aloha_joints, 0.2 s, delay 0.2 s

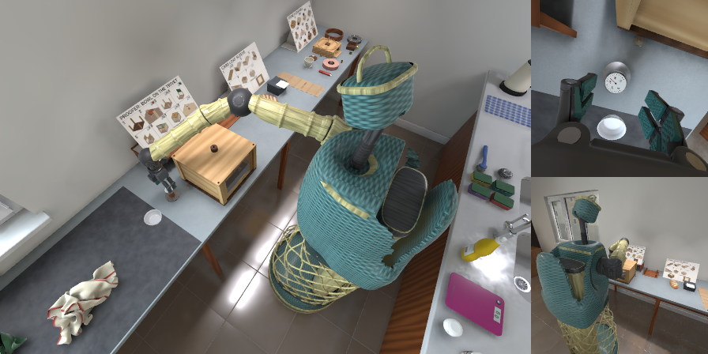R joints 102 -11 49 56 -53 -63 -34, 849 245 135, 0 -1 -100, -100 3 0, 79. Torso joints 740. Base. Camera 65 565 1237, 28 -48 -83, -85 -52 2
[1.772, -0.200, 0.849, 0.980, -0.921, -1.108, -0.596, 0.70, 0.740, 0.000, 0.000, 0.000]

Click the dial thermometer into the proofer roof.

[1.732, -0.230, 0.830, 0.928, -0.925, -1.091, -0.605, 0.70, 0.740, 0.000, 0.000, 0.000]
